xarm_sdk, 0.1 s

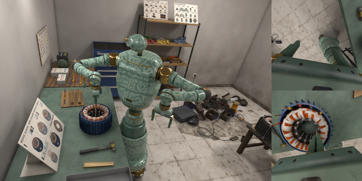R 373 -175 999, 0 0 -100, -72 -69 1, 3. L 339 358 1040, -1 -1 -100, 0 -100 1, 110. Base. Camera 1245 585 1772, -78 -38 -49, -49 86 11
right.set_servo_cartesian([373.0, -174.9, 998.8, 179.7, -0.1, -46.2])
right.set_gripper_position(25)
left.set_servo_cartesian([338.5, 358.1, 1040.0, 179.7, 0.3, 0.2])
left.set_gripper_position(850)
base.move(0.0, 0.0, 0.0)

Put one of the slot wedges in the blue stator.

right.set_servo_cartesian([372.7, -175.1, 997.7, 179.7, 0.0, -46.2])
right.set_gripper_position(3)
left.set_servo_cartesian([338.3, 358.1, 1040.0, 179.7, 0.3, 0.2])
